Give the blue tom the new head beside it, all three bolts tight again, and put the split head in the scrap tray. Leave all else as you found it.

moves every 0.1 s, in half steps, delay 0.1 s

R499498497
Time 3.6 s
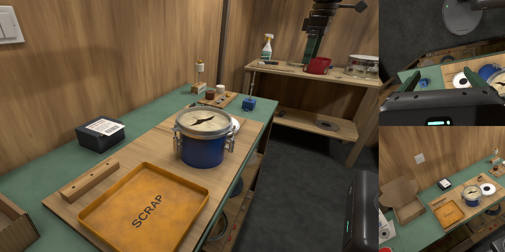C530 R595532420500600500439500421110e604436335

B503505502
B509516507
B516529512
B520537515
R496500498 B519536514
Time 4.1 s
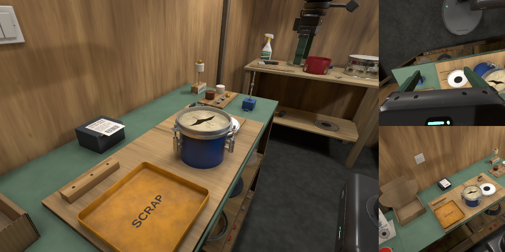C530 R579532413500600500442500419110e591436329

B514526510
B506511505
hold
hold
hold
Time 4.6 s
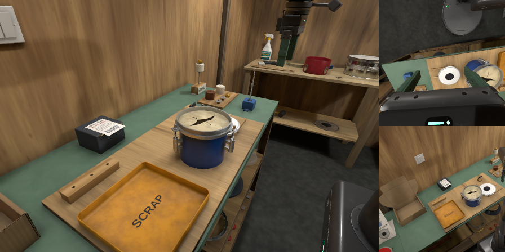C530 R571532410500600500443500418110e584436326

hold
hold
hold
hold
R480512511500512500460
R457528525500526500460
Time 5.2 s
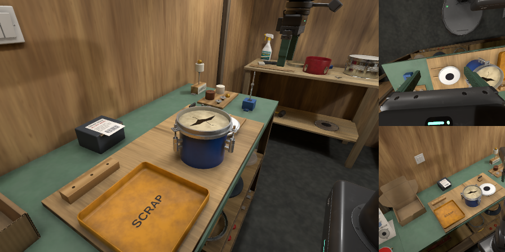C530 R571532410500600500443500418110e584436326

R434544541500538500460
R419554550500548500500
R410560557502554501460
R407562558502556501460
R408562556502556501460
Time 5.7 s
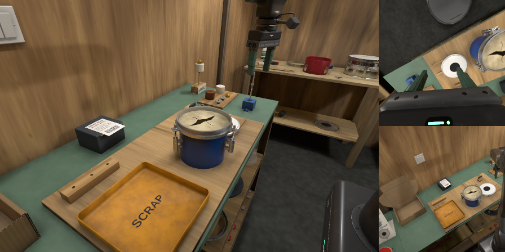C530 R552545422500600500416500446070e573444342

R408562556502556501460
R407560558502556501460
R407560558501556503475
R410560557501556503500
R410560557502556501500
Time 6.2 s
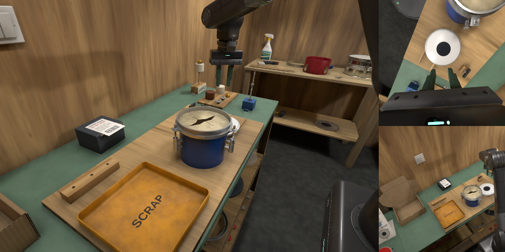C530 R524564440500600499400500502024e551465364

R410560557502556501500
R414556552502552501500
R431546544502542501500
R450532531502532501500
R474514515501518503500
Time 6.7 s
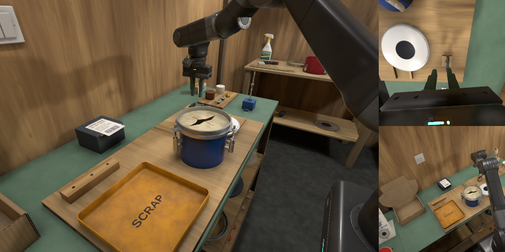C530 R501579454501600500412501547024e537489376

R494502504
hold
hold
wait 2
R500496496
hold
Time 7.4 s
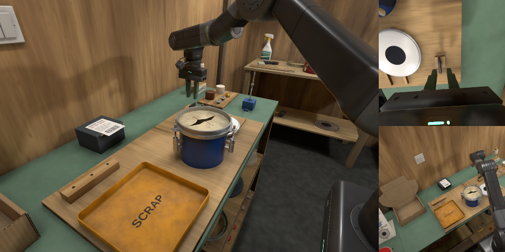C530 R499581455500600500414500551024e537490376

R502496496
hold
hold
hold
R503518493
R507536490501500498500
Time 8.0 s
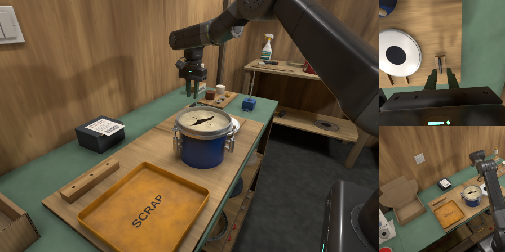C530 R499580455500600500414500551024e537489376

R504542491
R502538494
R502524496
hold
hold
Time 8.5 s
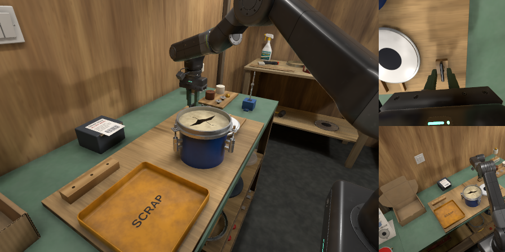C530 R500590454501600500414501551024e536492377

R501496498502500501476
hold
hold
hold
hold
